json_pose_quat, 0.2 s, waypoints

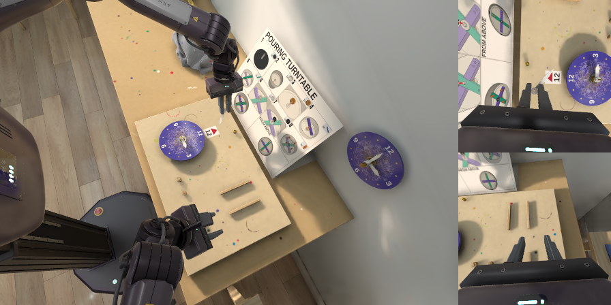R 431 -221 124, 61 1 -79, 2 -100 0, 39. L 620 124 104, -5 -29 -96, -100 4 4, 13. Base. Camera 390 -301 767, 24 36 -90, 91 -42 7
{"right": {"position": [0.431, -0.221, 0.124], "rotation": [0.001, -0.946, -0.009, -0.325], "gripper": 0.039}, "left": {"position": [0.620, 0.124, 0.104], "rotation": [0.119, 0.686, -0.713, 0.088], "gripper": 0.013}, "base": [0.000, 0.000, 0.000]}

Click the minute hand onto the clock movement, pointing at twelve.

{"left": {"position": [0.594, 0.121, 0.106], "rotation": [0.086, 0.802, -0.588, 0.063], "gripper": 0.000}}
